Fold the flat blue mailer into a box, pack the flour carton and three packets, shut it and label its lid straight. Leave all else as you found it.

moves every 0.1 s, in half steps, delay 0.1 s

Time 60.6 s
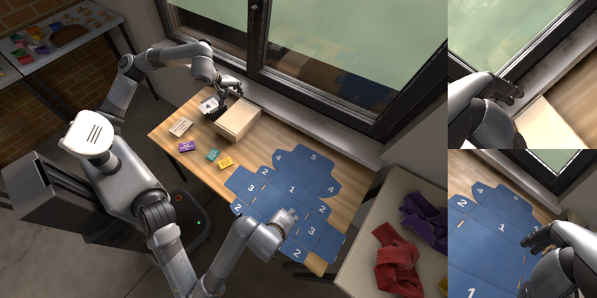C559 R530694283500600499574500567096t517487622i529606624m506607625r482607621e457703226 L493659406500600500426500433096t517513622i529394623m506393625r482393621e395630426

hold
R500496500 L500496500
R500486500e500488500 L500488500e500488500
R500474500e498474500 L500474500e500474500
R500462500e498462500 L498462500e500462500
R498454500e502456500 L498454500e500456500
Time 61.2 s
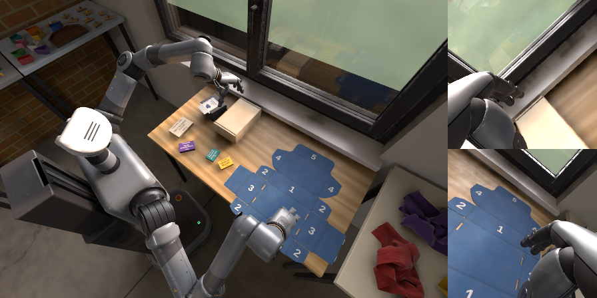C559 R530690283500600499574500567096t517487622i529606624m506607625r482607621e457700226 L493655406500600500426500432096t517513622i529394623m506393625r482393621e395627426

R500448500e504452500 L500448500e500454498
R500450500e504454500 L500450500e502454498
R500454500e502458500 L500456498e500456500
R500458500e500458500 L500458500e500458500
R500458500e500458500 L500458500e500458500
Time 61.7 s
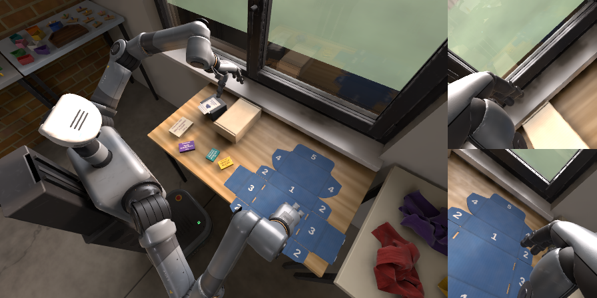C559 R530676283500600499574500567096t517487622i529606624m506607625r482607621e458688226 L493642406500600500426500433096t517513622i529394623m506393625r482393621e395615426

R500458500e498458500 L500458500e500458500
R498456500e500456500 L500456500e500456500
R498458500e498458500 L498458500e500458500
R500458500e500458500 L498458500e500458500
R500458500e500458500 L500458500e500458500
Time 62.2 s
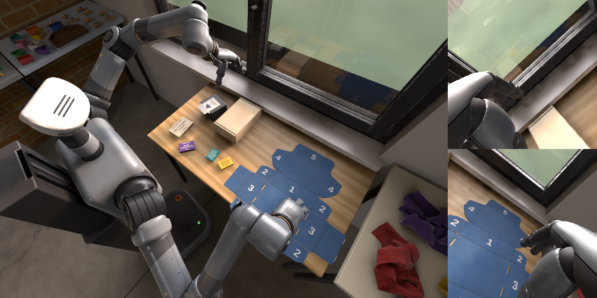C559 R530665283500600499574500567096t517487622i529606624m506607625r482607621e458676226 L493630406500600500426500433096t517513622i529394623m506393625r482393621e395603426

R500458500e500458500 L500458500e500458500
R500460500e498460500 L500460500e500460500
R500464500e496462500 L500464500e500460502
R500472500e492466501 L500472500e498464504
R500486500e494480498 L500486500e498478502
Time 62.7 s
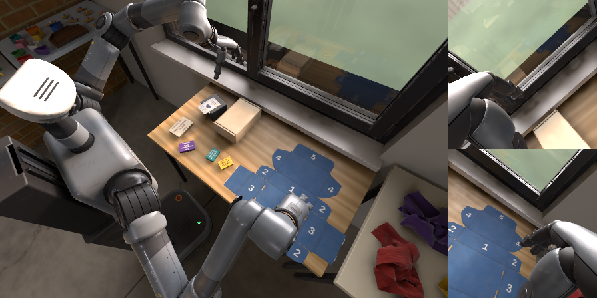C559 R530654283500600499574500567096t517487622i529606624m506607625r482607621e458665227 L493620406500600500426500433096t517513622i529394623m506393625r482393621e395592426

hold
hold
hold
hold
L498498500
B500500502
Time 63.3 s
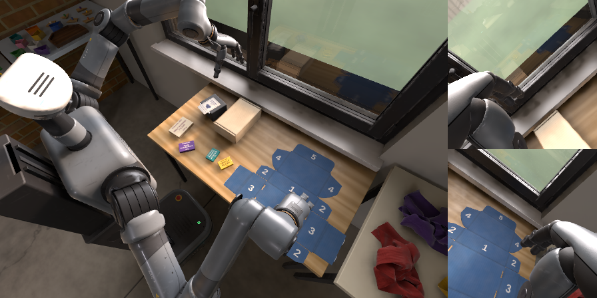C559 R530653283500600499574500567096t517487622i529606623m506607625r482607621e457663226 L493619406500600500426500433096t517513622i529394623m506393625r482393621e395589426

B500500507
R500498500 B501500515
B501500524
R498498504 L498500504 B501500533
B501500540
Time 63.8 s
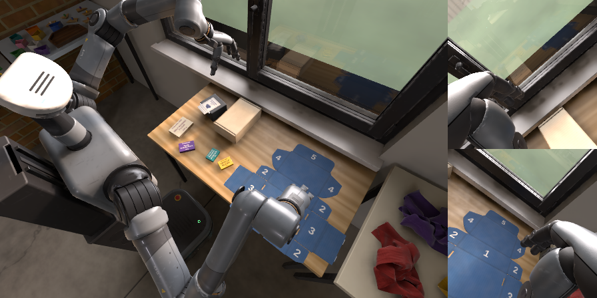C559 R532653290500600499571500571096t517487622i529606624m506607625r482607621e460663229 L489619412500600500430500429096t517513622i529394623m506393625r482393621e391589427

B502500546
R500500502 B502500552
B502500558
L498500502 B502500564
B503500568
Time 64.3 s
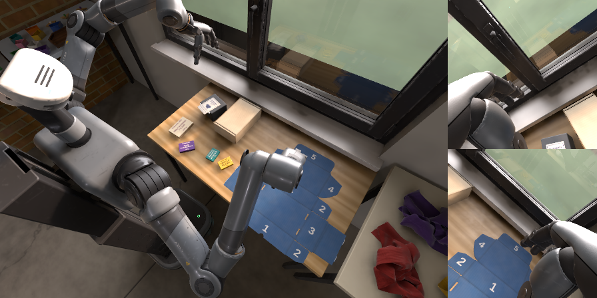C559 R534653320500600499556500583096t517487622i529606624m506607625r482607621e475663246 L469619431500600500444500417096t517513622i529394623m506393625r482393621e371589427

R498498502 B503500573
L498498501 B503500577
B503500581
B503500583
B503500584
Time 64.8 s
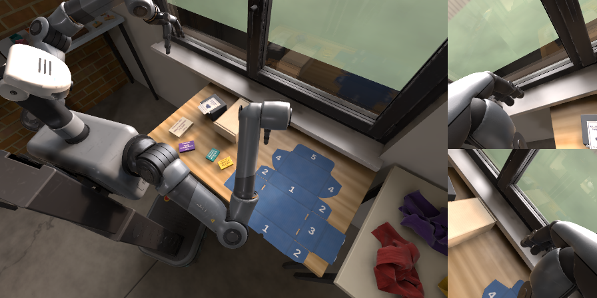C559 R528653364500600499531500595096t517487622i529606624m506607625r482607621e492662275 L434619452500600500470500405096t517513622i529394623m506393625r482393621e342589421

B503500585
B504500585
B504500585
B503500583
B503500580
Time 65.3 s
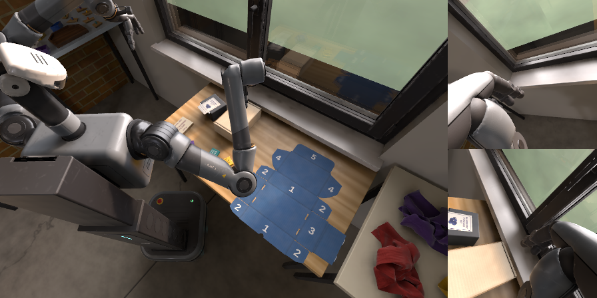C559 R506653408500600499500501600096t517487622i529606623m506607625r482607621e500662313 L390619463500600500501500400096t517513622i529394623m506393625r482393621e312589405

B503500577
B503500573
B503500569
B503500563
B502500557
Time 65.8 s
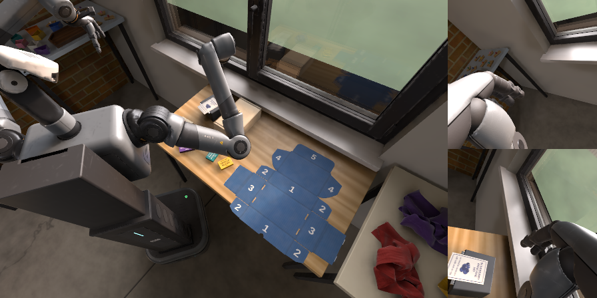C559 R477653440501600500472501596096t517487622i529606623m506607625r482607621e497662347 L350619461500600500528500404096t517513622i529394623m506393625r482393621e290589383

L502500499 B502500551
B502500544
R502500499 B501500537
R502500499 B501500530
L503498501 B501500522
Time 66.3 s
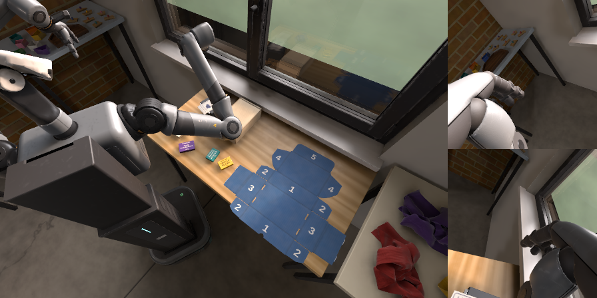C559 R455653455501600500456501590096t517487622i529606623m506607625r482607621e490662368 L326619454500600500544500410096t517513622i529394623m506393625r482393621e280589366

B501500514
R504500499 L503500501 B500500506
B497500502
B490500501
B480500502
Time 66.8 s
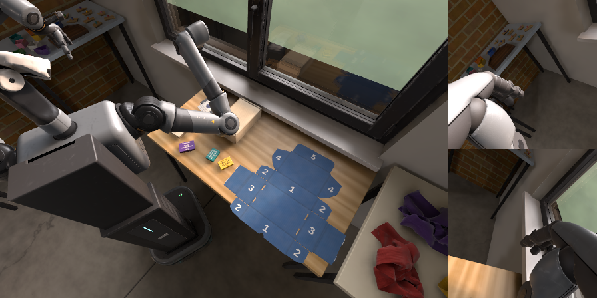C559 R451653457501600500453501588096t517487622i529606623m506607625r482607621e487663373 L322619452500600500548500412096t517513622i529394623m506393625r482393621e279589361

B471500503
B463500503
B456500504
B449500506
B443500507
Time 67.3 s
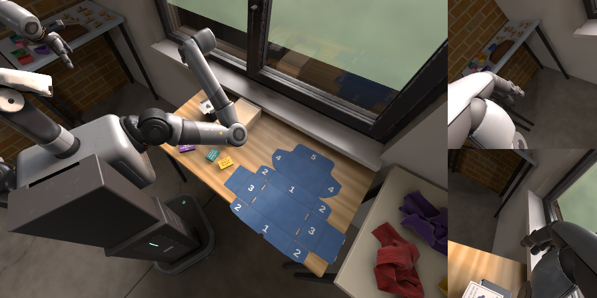C559 R458653441501600500452501588096t517487622i529606623m506607625r482607621e495663360 L329619434500600500549500413096t517513622i529394623m506393625r482393621e286589345

B438500508
B434500509
B431499510
B430499509
B430499508
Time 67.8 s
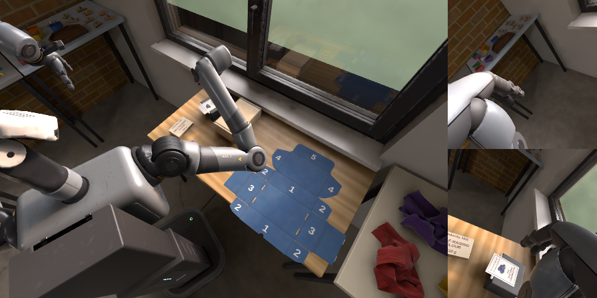C559 R471653413501600500449500586096t517487622i529606623m506607625r482607621e510663334 L342619401500600500552500414096t517513622i529394623m506393625r482393621e302589313

B431500506
B433500507
B436500508
B441499509
B446499508
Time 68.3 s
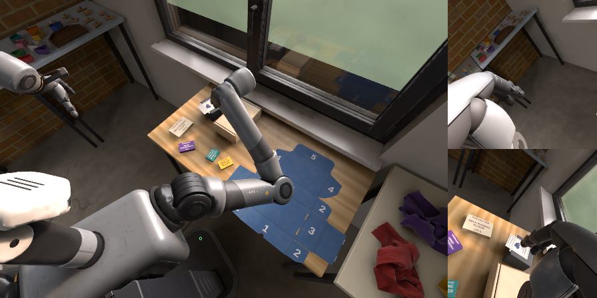C559 R487653383501600500447500584096t517487622i529606623m506607625r482607621e528663305 L358618368500600501554501416096t517513622i529394623m506393625r482393621e320589278

B452500505
B459500503
B467500503
B476500504
B485500502
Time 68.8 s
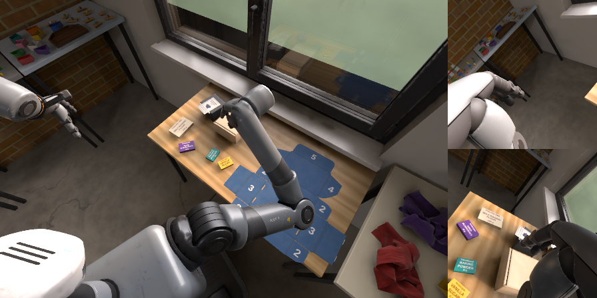C559 R497653365500600500445500583096t517487622i529606623m506607625r482607621e540663286 L369618348500600501556501417096t517513622i529394623m506393625r482393621e333589255

B493500501
B499500497
B500500490
B500500480
B499500471
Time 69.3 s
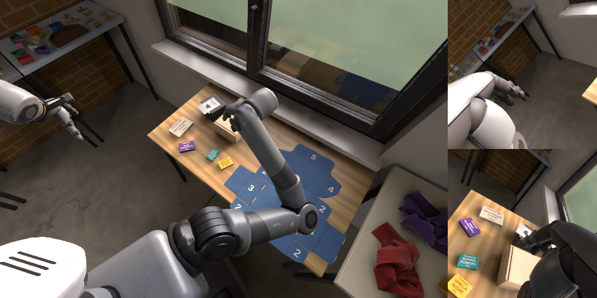C559 R499653363501600500446501584096t517487622i529606623m506607625r482607621e542663283 L371619347500600500555500416096t517513622i529394623m506393625r482393621e335589253

L506498499 B499500463
R504500499 B498500457
L502500501 B498500450
R502500499 B497500444
B497500438
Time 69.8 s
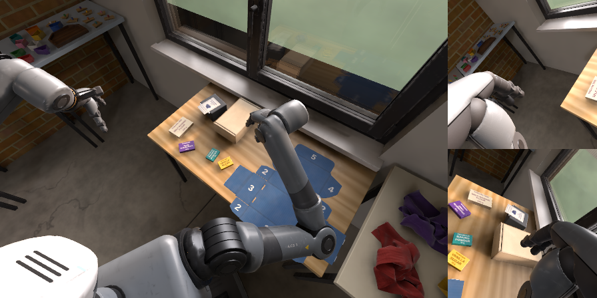C559 R521653352501600500460501592096t517487622i529606623m506607625r482607621e550663267 L392619356500600500541500409096t517513622i529394623m506393625r482393621e341589267

B497500433
B497500428
L502500499 B497500424
B497500420
R500500497 B497500417
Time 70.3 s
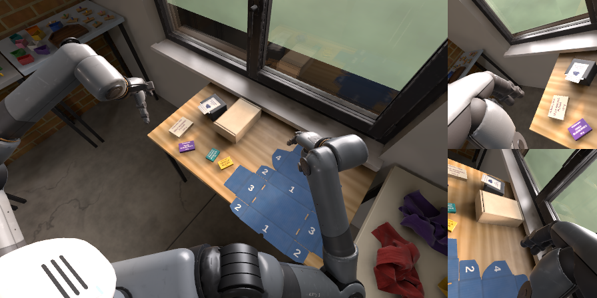C559 R553653325501600500485501599096t517487622i529606623m506607625r482607621e559663237 L430619363500600500516500401096t517513622i529394623m506393625r482393621e357589290

B497500416
B496500416
B496500416
B497500416
B497500418
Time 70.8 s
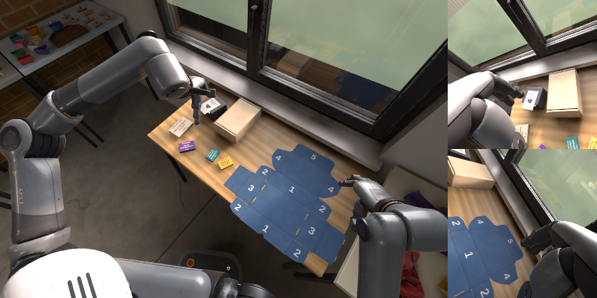C559 R580653284500600499516500599096t517487622i529606623m506607625r482607621e558663199 L475619359500600500485500401096t517513622i529394623m506393625r482393621e382589311

B496500421
B496500424
R498498499 B497500428
B498500433
B498500439
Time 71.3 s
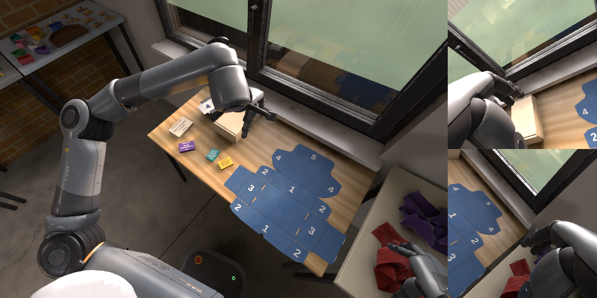C559 R593653241500600500543500590096t517487622i529606623m506607625r482607621e548663165 L513619342500600500457500410096t517513622i529394623m506393625r482393621e411589323

B497500446
L498500501 B497500453
R498498502 B498500460
B499500466
B499500474
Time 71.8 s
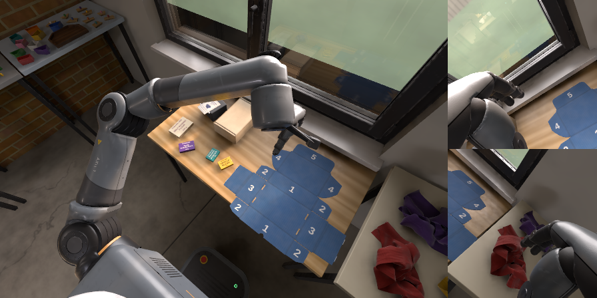C559 R594653213500600500559500581096t517487622i529606623m506607625r482607621e535663145 L534619327500600500441501419096t517513622i529394623m506393625r482393621e432589327

L500500504 B499500483
R500500502 L498500504 B500500492
hold
hold
hold
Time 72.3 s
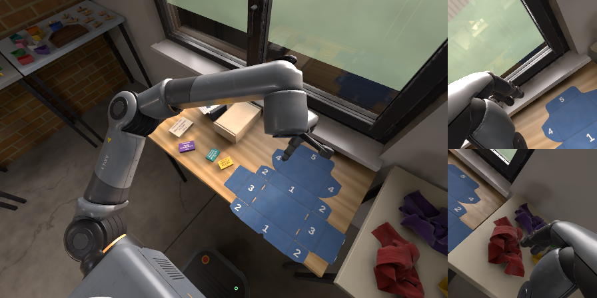C559 R594653206500600499563500578096t517487622i529606623m506607625r482607621e531663140 L538619323500600500438500422096t517513622i529394623m506393625r482393621e438589327

R500500500
hold
hold
hold
R508524541504496504500t500502501i500498501m500497500r500497500 L496544520501494506500t500498501i500502501m500503500r500503500
R517548582507490509500t500508502i499492501m500492500r501492500 L493590537501486510500t500492502i499508501m500508500r501508500
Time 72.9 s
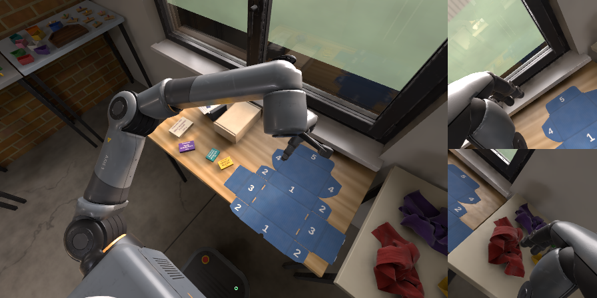C559 R594653207500600499563500578096t517487622i529606623m506607625r482607621e531663140 L538619323500600500438500422096t517513622i529394623m506393625r482393621e438589327

R521558602507488511500t500511501i499489501m500488500r501488500 L492612547501484512500t500489501i499511501m500512500r501512500
R519558604507488511500t500511501i499488500m500488500r501489500 L490612547503486514500t500489501i499512500m500512500r501512500
R511558601505488508500t500512500i499489500m500488500r501488500 L482608541503486514500t500488500i499511500m500512500r501512500
R503558601503488508500t500512500i499488500m500488500r501488500 L477606534503486512500t500488500i499512500m500512500r501512500
R499558600501488506500t500510500i500495500m500494500r501490500 L471606530505488512500t500490500i500505500m500506500r500505500
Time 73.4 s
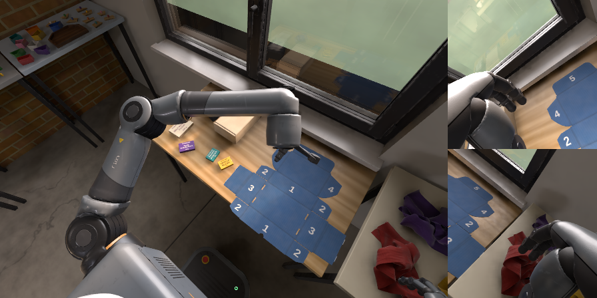C559 R598667232491600504554502584074t517501624i528591625m506592625r483592621e541661147 L535646334489599501449495414073t517499624i528409625m506408625r483409621e440598330

R495560600502488504500t500504500i500495500m500495500r500495500 L469608529505488514500t500496500i500505500m500505500r500505500
R491564600500488502500t500499500i500499500m500499500r500498500 L467608529505488514500t500501500i500501500m500501500r500503500
R487566597498488502500t500505500i500496500m500498500 L464606525505490512500t500495500i500504500m500502500
R484568595494488499500t500501500i500499500m500498500 L458606520505492512500t500499500i500501500m500502500
R480572593492486495500t500504500i500497500 L454604516505492512500t500496500i500503500
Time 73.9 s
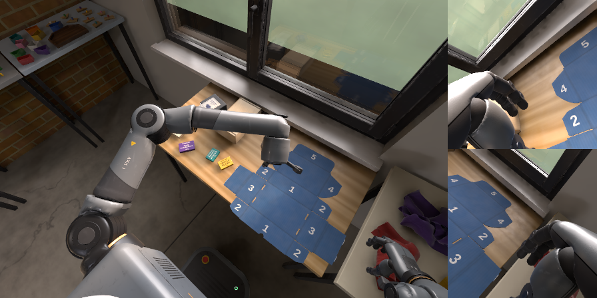C559 R597684258486599501544506590057t517509624i527583625m506584625r484583621e552661160 L526675342476597503459493409057t517490624i527417625m506416625r484417621e441608333

R478578588491484491500t500510499i500494499m500495499 L451604514505492512500t500490499i500506499m500505499
R479584582489484491500t499500500i500501500m500499500 L451604512505494512500t499500500i500499500m500501500
R486592569489486489500t500497500i500502500 L459606512505496512500t500503500i500498500
R497600556491490489500 L469608515503496508500
R511608537495494493500m500501500 L486610521502498504500m500499500
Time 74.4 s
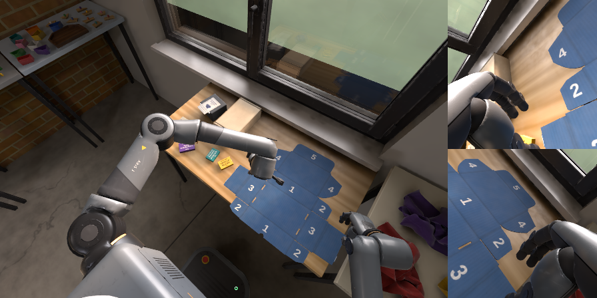C559 R592705280493599489532513594050t517514624i527581625m506581624r484582621e558666179 L513704346465593506466493406050t517486624i527419625m506419624r484418621e442619334

R520604522 L500602526
R515568509 L503564516
hold
R498500498 L500498500
hold
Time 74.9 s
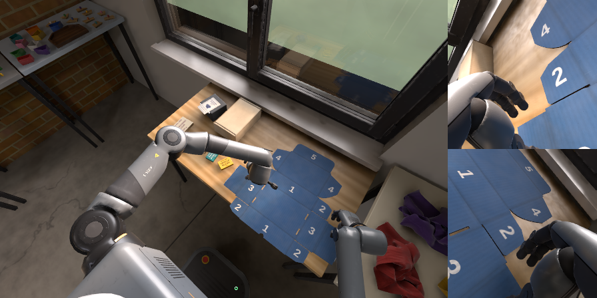C559 R596725286495599486529515594054t517511624i527582625m506582625r484582621e555672187 L512725351462592506467493406054t517488624i527418625m506418625r484418621e446631332

hold
hold
R502502502
L500498500
hold
